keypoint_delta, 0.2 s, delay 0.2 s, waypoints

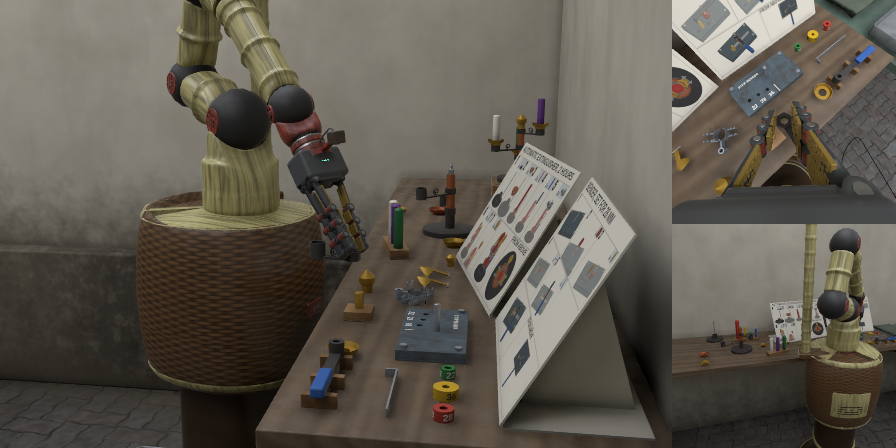R 26 350 1413, 39 80 -45, -76 0 -65, 23. Camera 499, 0 22 98, 100 1 0

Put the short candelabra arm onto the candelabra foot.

R492470520496501504535502530
